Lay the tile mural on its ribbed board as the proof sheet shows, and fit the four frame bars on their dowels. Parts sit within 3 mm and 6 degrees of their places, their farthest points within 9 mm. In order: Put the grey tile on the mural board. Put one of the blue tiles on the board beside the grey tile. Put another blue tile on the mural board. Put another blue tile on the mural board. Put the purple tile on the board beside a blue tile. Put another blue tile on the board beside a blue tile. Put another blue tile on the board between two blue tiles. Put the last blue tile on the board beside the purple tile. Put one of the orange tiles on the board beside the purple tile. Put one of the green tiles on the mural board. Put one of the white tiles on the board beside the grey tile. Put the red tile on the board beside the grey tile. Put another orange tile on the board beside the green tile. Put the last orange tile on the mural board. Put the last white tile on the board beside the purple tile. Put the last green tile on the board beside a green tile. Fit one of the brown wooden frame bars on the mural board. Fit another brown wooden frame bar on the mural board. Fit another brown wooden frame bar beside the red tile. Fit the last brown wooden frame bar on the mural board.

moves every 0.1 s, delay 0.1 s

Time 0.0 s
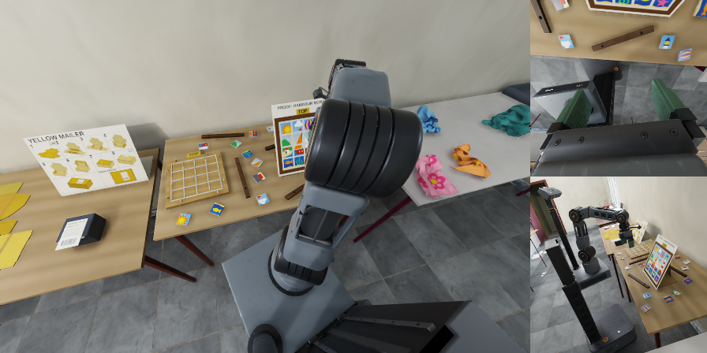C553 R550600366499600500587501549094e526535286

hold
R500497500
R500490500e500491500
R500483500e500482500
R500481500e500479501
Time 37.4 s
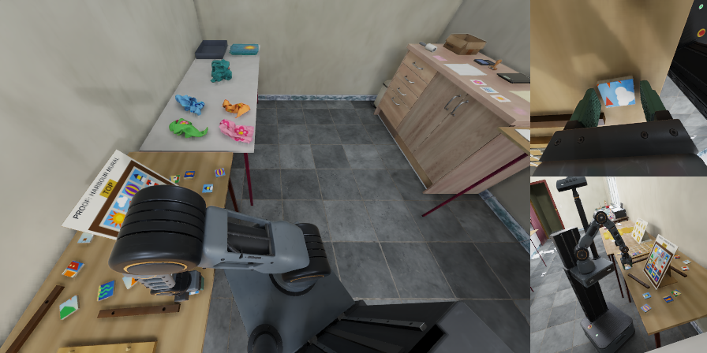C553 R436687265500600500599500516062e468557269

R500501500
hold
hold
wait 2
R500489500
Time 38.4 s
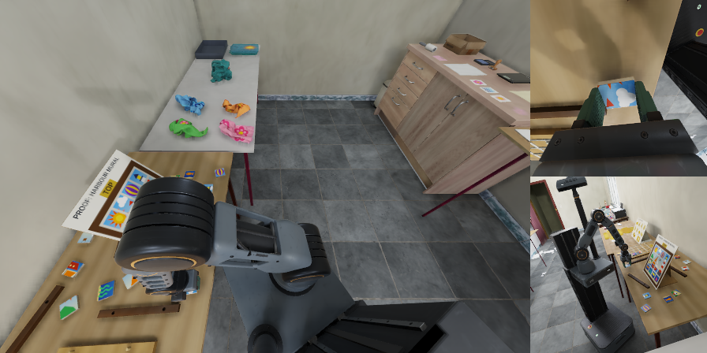C553 R436679265500600500599500516048e473553270

R500493500
hold
hold
hold
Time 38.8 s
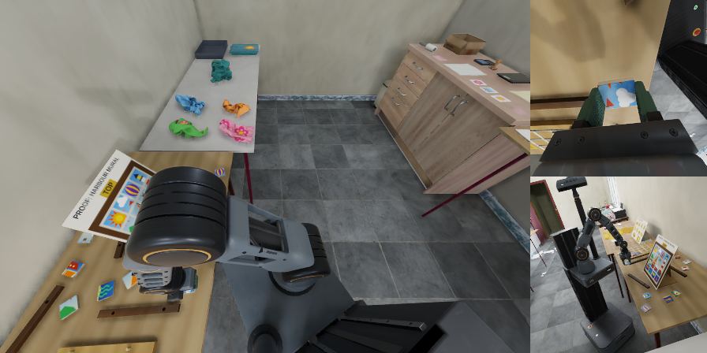C553 R436674265500600500599500516048e477550271

B501500503
B502500510
B504500520
B505500529
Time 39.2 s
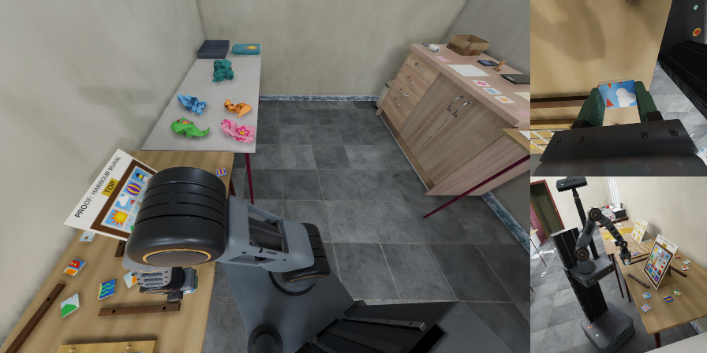C553 R436674265500600500599500516048e477550271

B507500537
B508500544
B509500550
R500500499 B510501556
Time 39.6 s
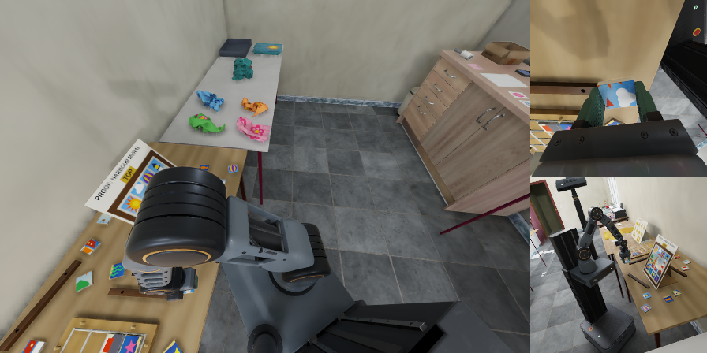C553 R436674265500600500599500516048e477550271

B512501562
B513501568
B514501572
B515501576
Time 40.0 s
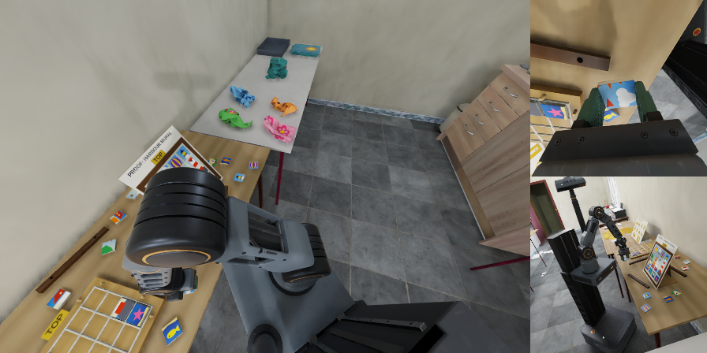C553 R436674264500600500599500516048e477550271

B515501580
B515501582
B516501584
B517501585
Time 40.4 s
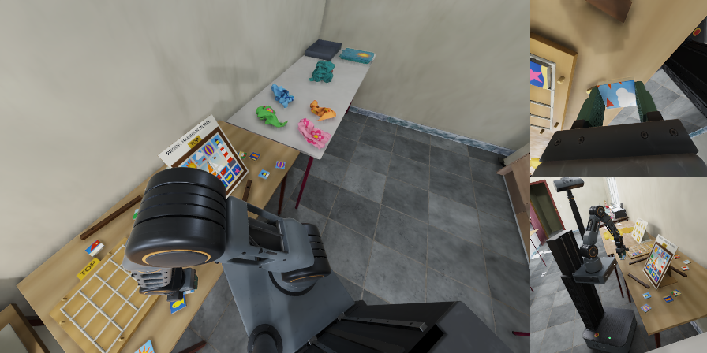C553 R436674265500600500599500516048e477550272

B517501586
B516502586
B515502585
B515502581
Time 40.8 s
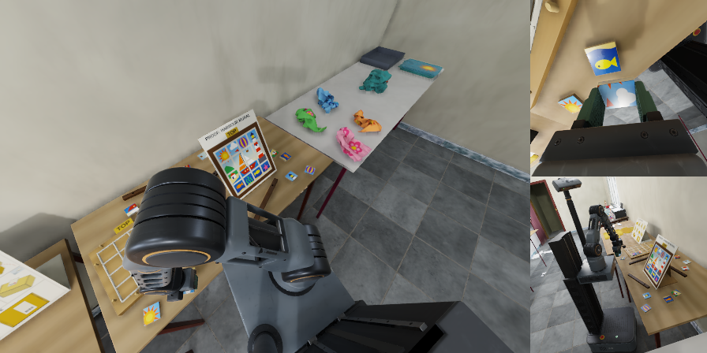C553 R436674264500600500599500516048e477550272

B515501577
B514501573
B513501570
B513501566
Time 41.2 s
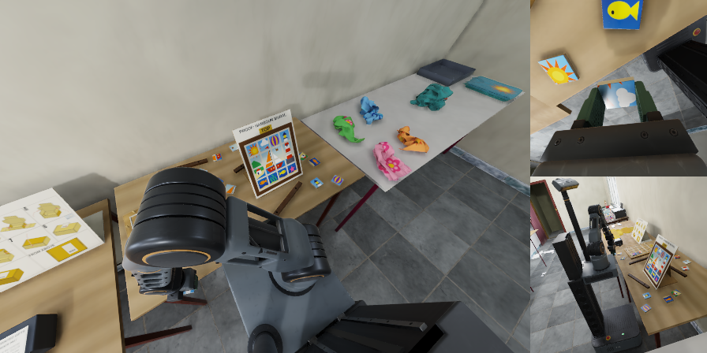C553 R436674264500600500599500516048e477550271

B512501559
B510501553
B508501546
B507501539
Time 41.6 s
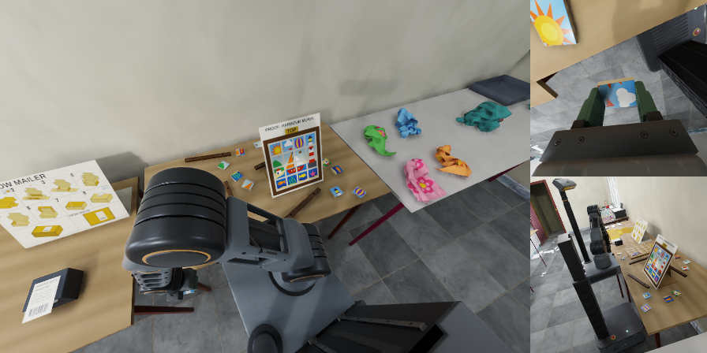C553 R436674264500600500599500516048e477550271

B506501531
B505501524
B503501516
R500500501 B501501508
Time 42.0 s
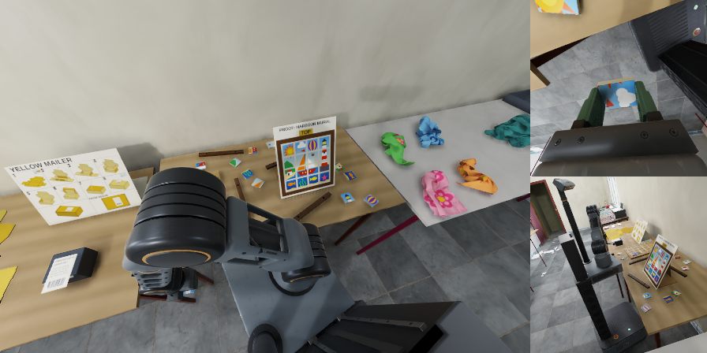C553 R436674264500600500599500516048e477550271

hold
hold
R499500502500499500500 B500500500
R498500506500497500500
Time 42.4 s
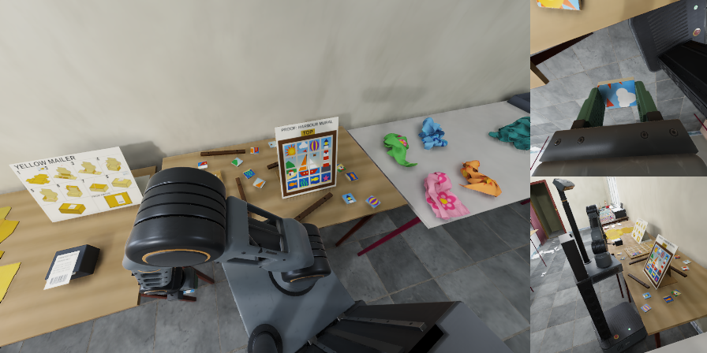C553 R436674265500600500599500517048e477550271

R494500520500491500500
R489500535500484500500
R484501549500477500500
R481500558501472500500
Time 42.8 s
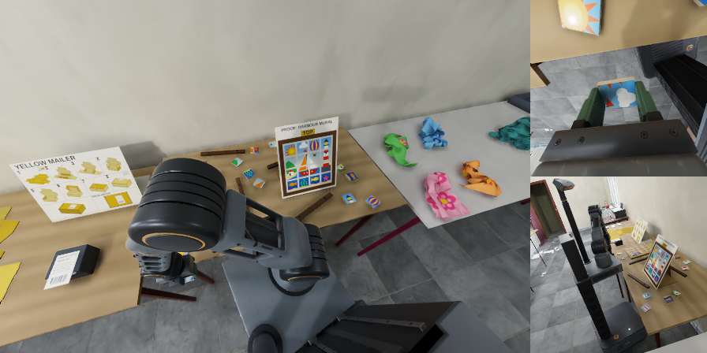C553 R431675278500600499592500538048e474551278

R480500563501469500500
R479500564501469500500
R479500564501469500500
R479499564501469500500
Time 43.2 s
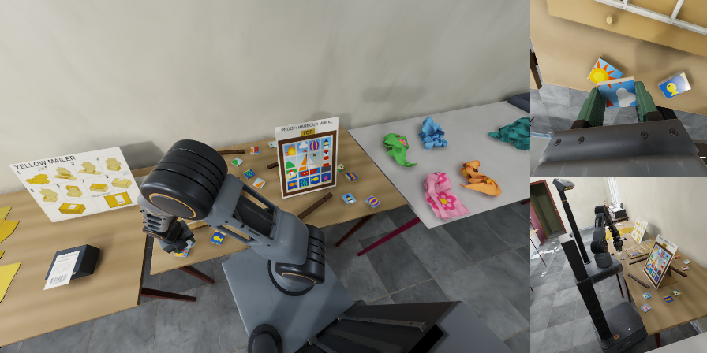C553 R423675301500600500571500571048e472555288

R480499564500469500500
R479500564500469500500
R479500564501469500500
R479500564501469500500
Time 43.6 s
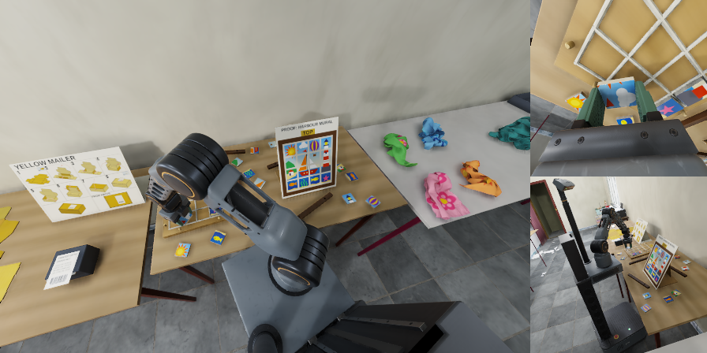C553 R414675328500600499533501595048e468563302

R479501564501469500500
R479502563501469500500
R480504558501471500500
R482506551500475500500
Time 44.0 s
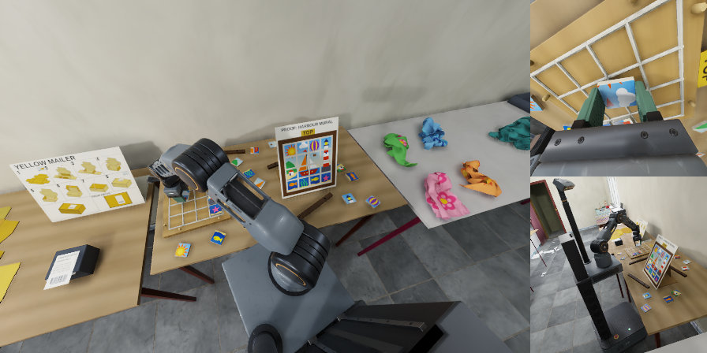C553 R405676354500600500488501599048e465576314

R488506536500483500500
R493504520501490500500
R497501507
hold
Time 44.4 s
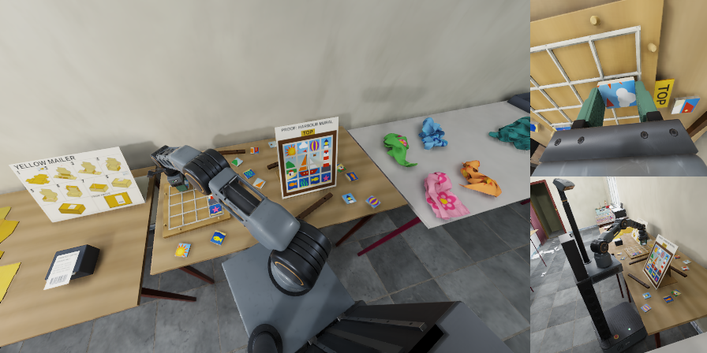C553 R400678368501600500466500594048e462592322

R499500500
hold
hold
hold
hold
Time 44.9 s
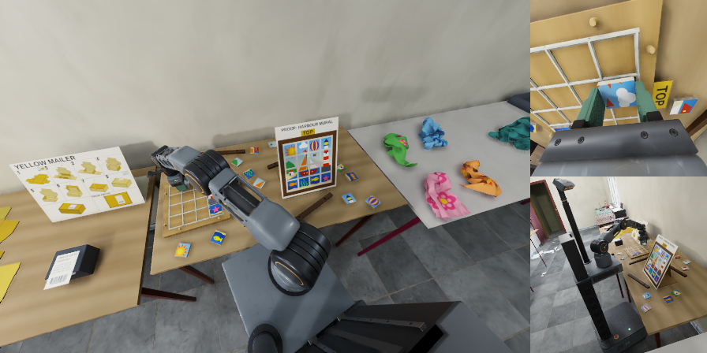C553 R400678368501600500466500594048e462592322

R505503503
R509506506500502501500
R508510505
R504511503500501500500
R502509501
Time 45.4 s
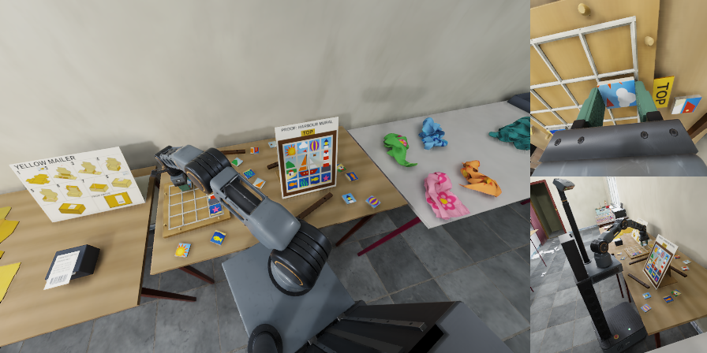C553 R402680369499600500468500595048e463592323

R500504501
R500501500
hold
hold
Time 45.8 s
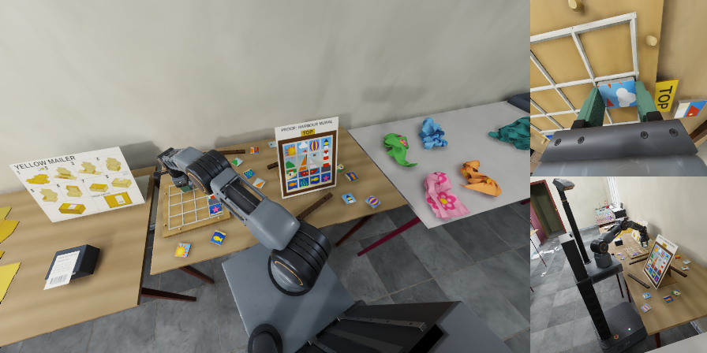C553 R403683370500600500468500595048e463594324

R500500500500500500510
R500500500500500500506
hold
hold
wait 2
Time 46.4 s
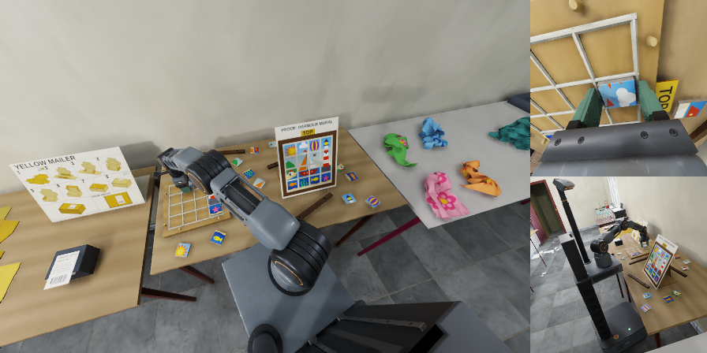C553 R403683370500600500468500595055e463594324

hold
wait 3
R503496500500501500500
R507491500500502500500
R521484501500506500500
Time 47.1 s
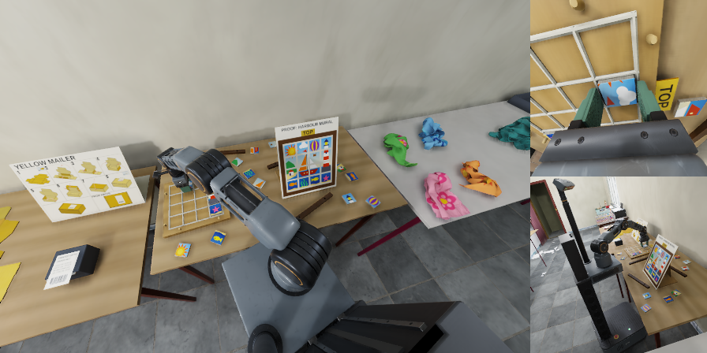C553 R404681370500600500469500595054e464592323

R536479500500511500508
R552478498500515500500
R562480494499517500500
R566485491499517500500
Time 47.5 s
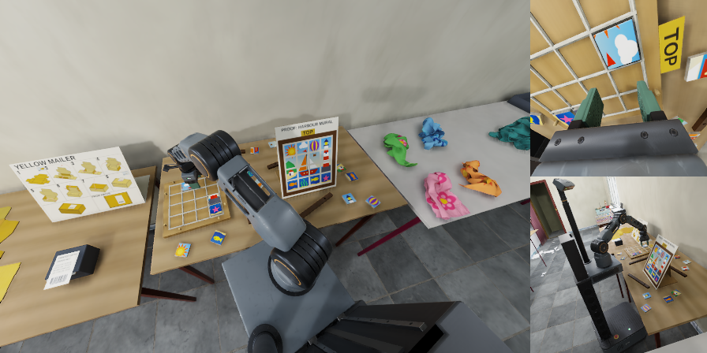C553 R424673369500600500489500599061e474572323

R567489488500517500500
R567491486500516499500
R567492485499515499500
R566494484499514500500
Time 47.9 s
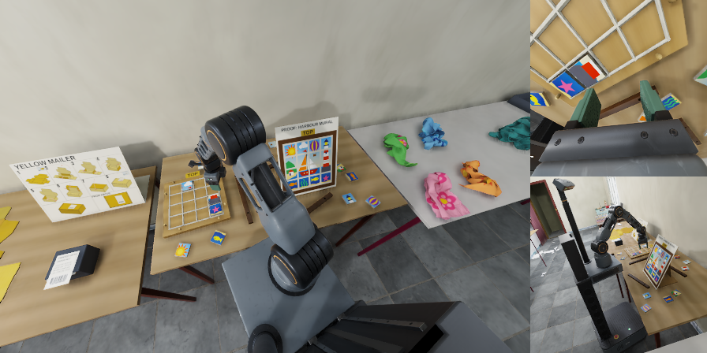C553 R449669365500600500510500599062e485559320

R566495483500513500500
R567496483500512499500
R567496484500512499500
R567497485499512499500
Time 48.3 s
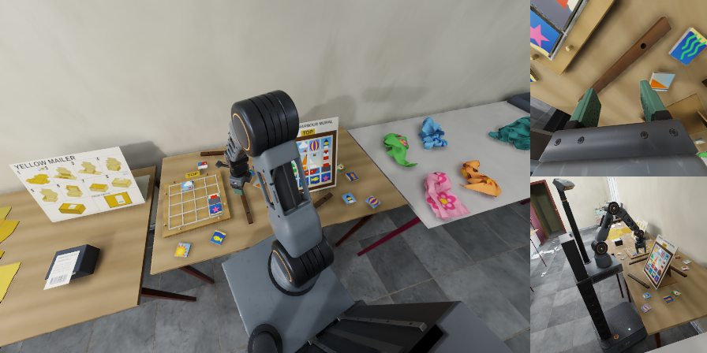C553 R477666358500600500529500596062e500549315

R567498486499512499500
R567499488500512499500
R568500489500512499500
R568501492500512500500
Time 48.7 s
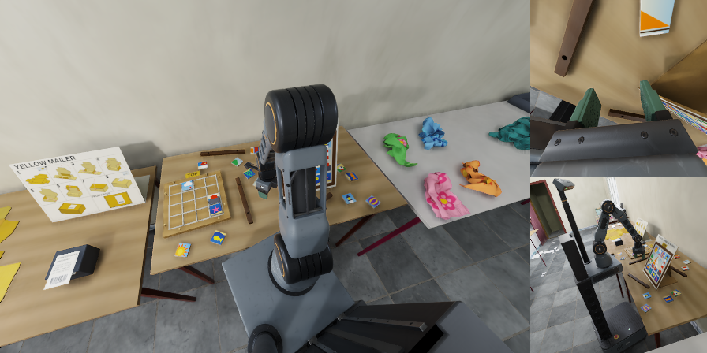C553 R505666353500600500545500589062e514543311

R569501495500512500500
R569502498500512499500
R569503501500513499500
R569504506499513499500
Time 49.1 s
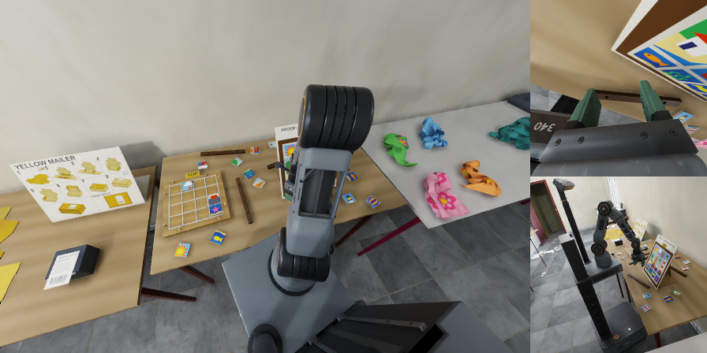C553 R534666351499600500560500580062e526542310

R569504510499513499500
R569505515500513499500
R568506519500513499500
R566507524500513499500
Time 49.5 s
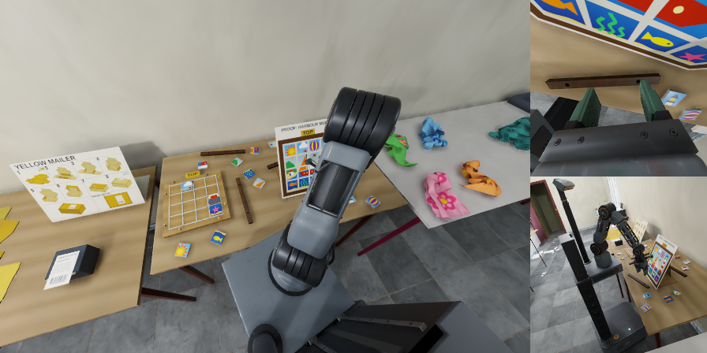C553 R562668356499600500575501566062e540546314

R564507529500513499500
R561508533500513499500
R559509536500514499500
R557511540500514499500
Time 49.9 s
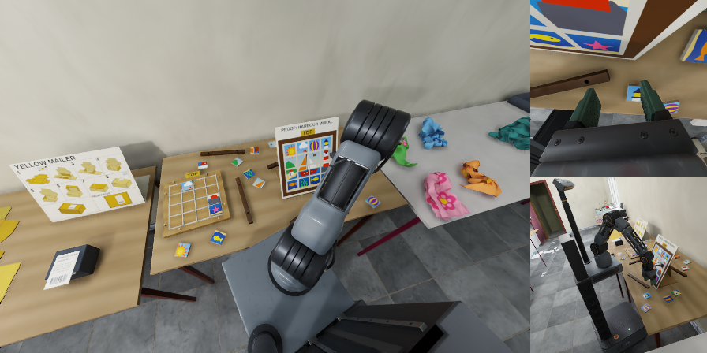C553 R588671369499600500586501551062e554556321

R554513543500513499500
R548516543500512499500
R541517540500511499500
R528514528501508499500
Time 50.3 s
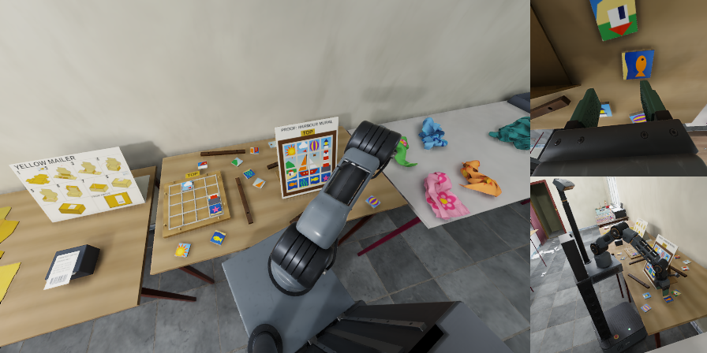C553 R609677386499600499594501534062e565575331

R515509516501504499500
R506504508
hold
hold
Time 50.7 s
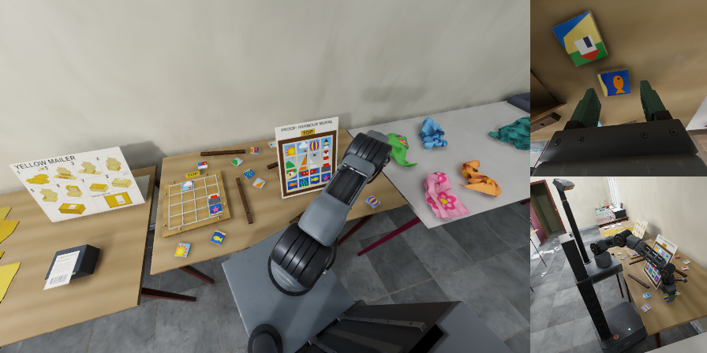C553 R615680392500600500596500529062e569587335

R500500500
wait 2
R497508499500501500500
R495515498500502500500
R496518498
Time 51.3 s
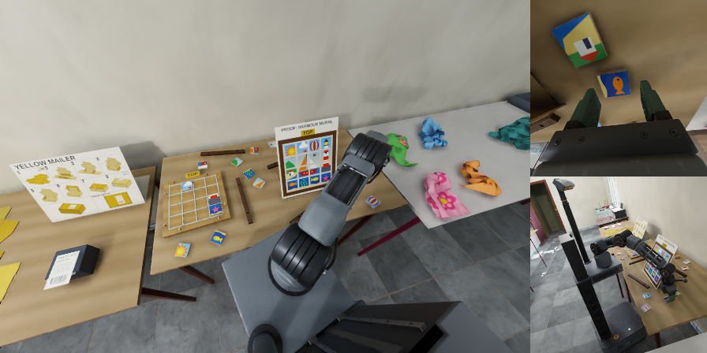C553 R614681392500600500596500528062e569588335

R499514500500501500481
R500509500
hold
hold
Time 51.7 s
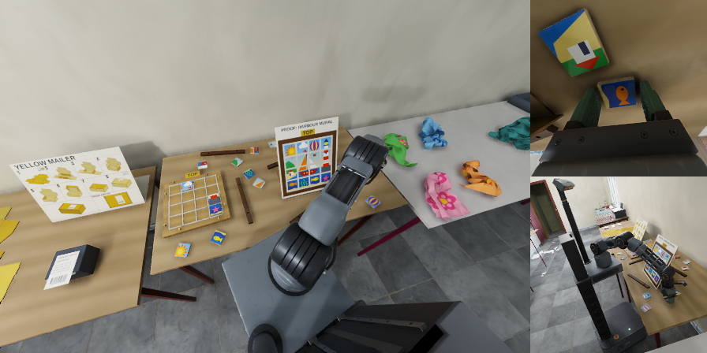C553 R613688392500600500596500527062e569591336

hold
hold
hold
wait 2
R498494498
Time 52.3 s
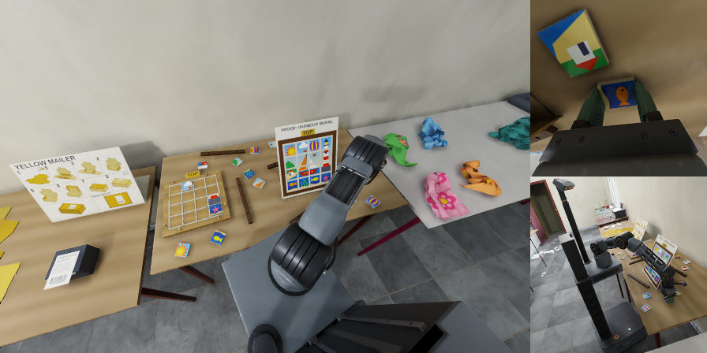C553 R613688392500600500596500527048e570591336

R495485495500499500500
R487474485500498500500
R476468473500496500500
R462468464500492500500
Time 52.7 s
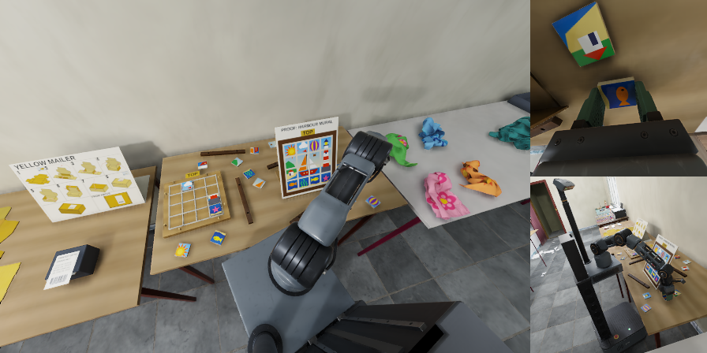C553 R611682389500600500596500528048e568583334

R452474461500489501500
R445483462499486501500
R441491466499483501500
R438495470499481500500
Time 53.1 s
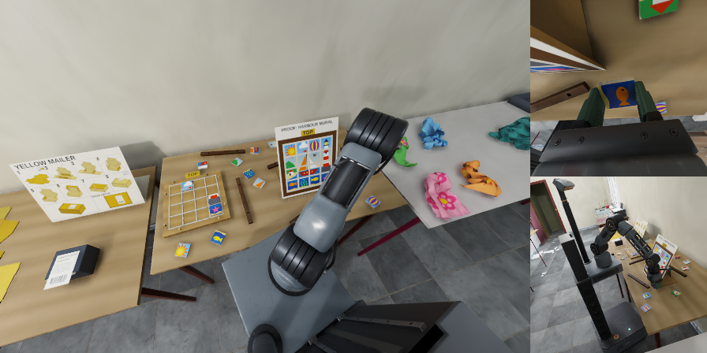C553 R589670371500600500589500545048e554557322

R437497473500480500500
R436498476500479501500
R435498479499479501500
R434499481499478501500
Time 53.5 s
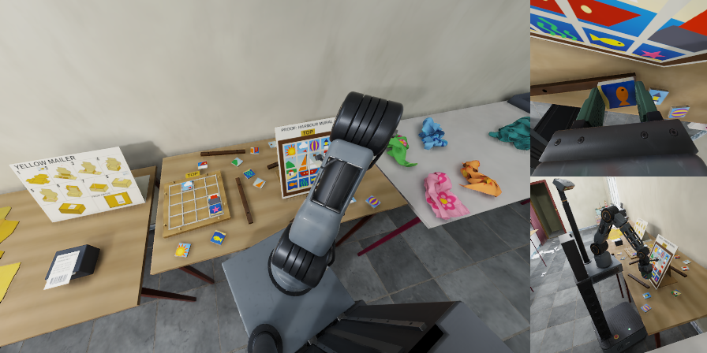C553 R567669361501600500575499566048e544549317

R433500483500478501500
R433501485500478501500
R433501486500478501500
R432501487500478501500
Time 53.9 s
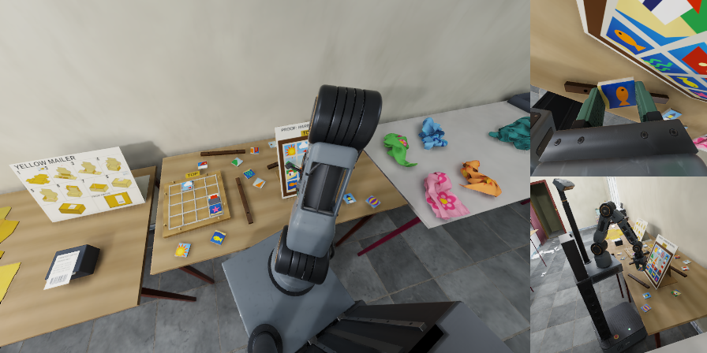C553 R536669352501600500547500588048e527543313

R432501487500479501500
R432502488499479501500
R432502489499480501500
R431503490500481501500
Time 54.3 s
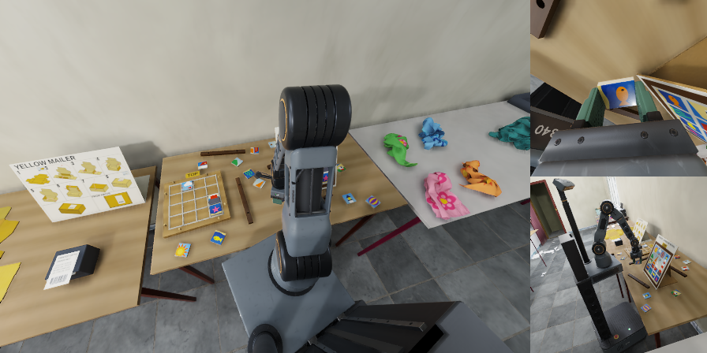C553 R511669347501600500522500598048e517543311

R431503490500481501500
R431503490500482501500
R432503489500483501500
R432503489500485501500
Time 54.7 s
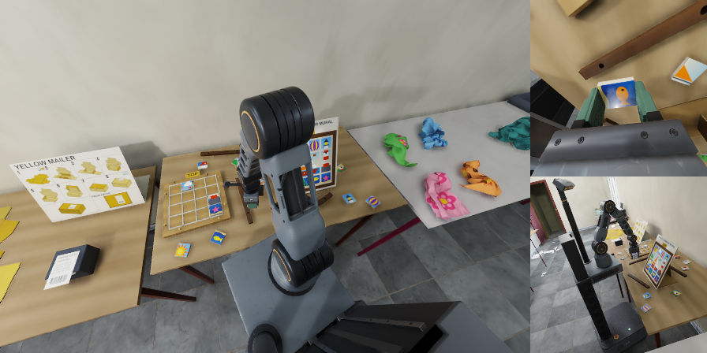C553 R479671342501600500492500600048e499545309

R431503489499486501500
R431503488499488500500
R431504488500489500500
R432504487500491501500
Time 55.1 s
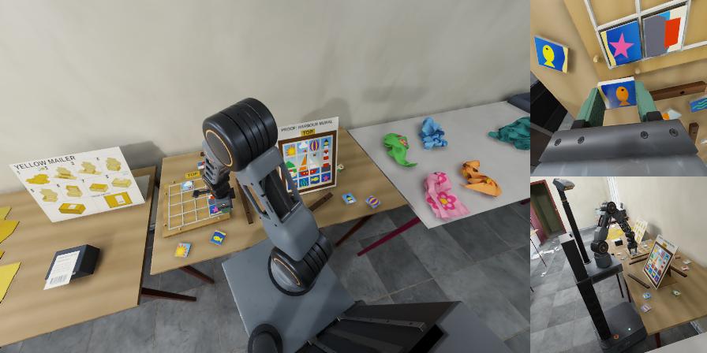C553 R455672337501600500475500597048e488550307

R432504485500493501500
R432505484500495501500
R433507483
R438508482500500501500
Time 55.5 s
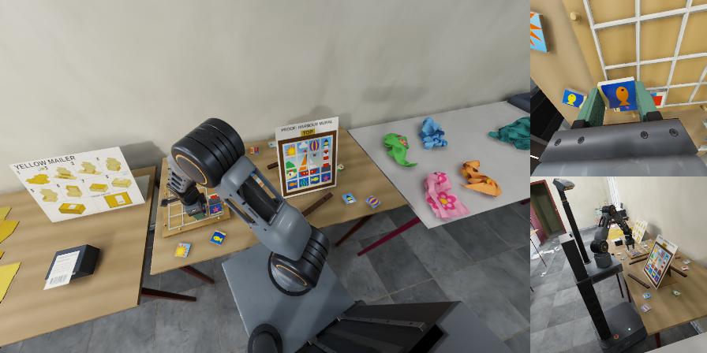C553 R423674330500600500464500593048e471561303

R446509483500502500500
R463508488500503500500
R479506493
R491503497
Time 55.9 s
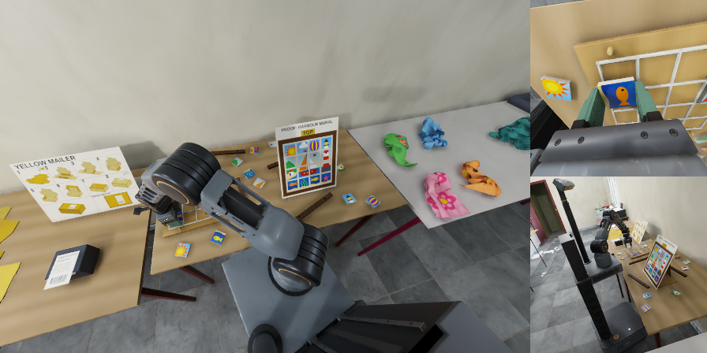C553 R406677324501600500466500594048e463569301

hold
hold
hold
hold
hold
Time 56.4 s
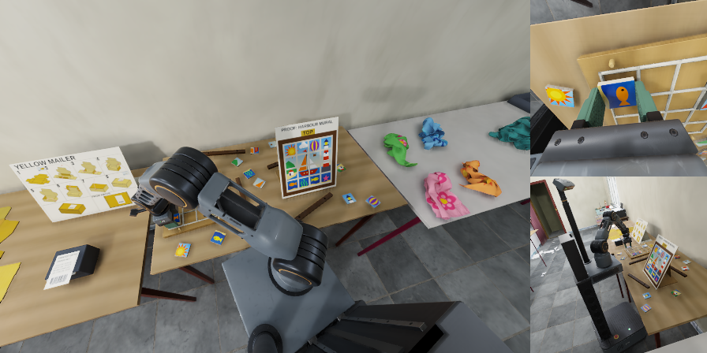C553 R403678323500600500467500594048e462570301

hold
R500504503500502500500
R500508505500503500500
R500510504
R500509502
R500506500
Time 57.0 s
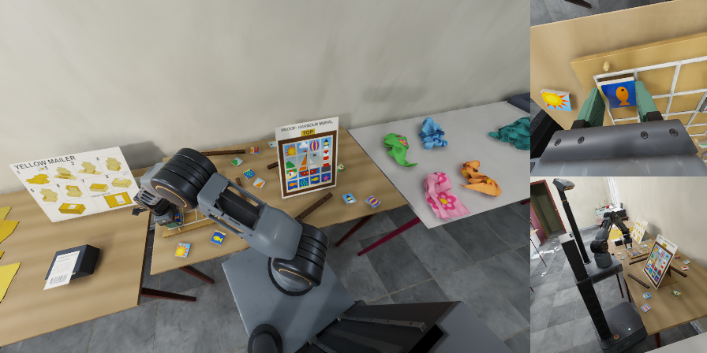C553 R403681324500600500469500595048e461572302

R500503500500500500510
R501501500500500500506
hold
hold
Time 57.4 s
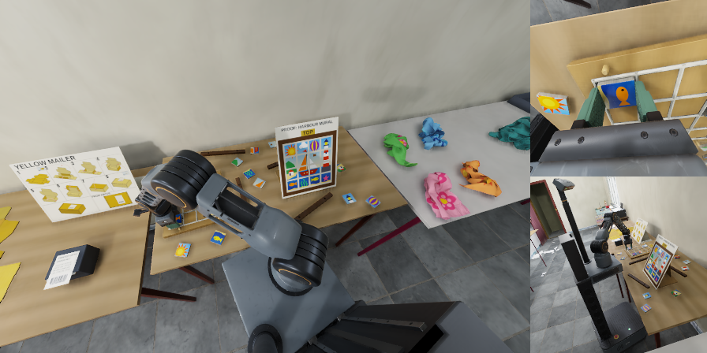C553 R403683324500600500469500595048e460573302

R500500500
hold
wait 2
R500497500
R502493500
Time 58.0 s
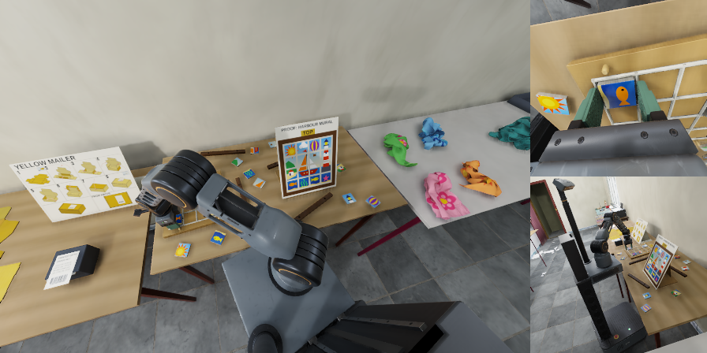C553 R403683324500600500469500595054e460573302

R509489502500501501500
R519486505500503501508
R537488510500506500500
R553491513499509500500
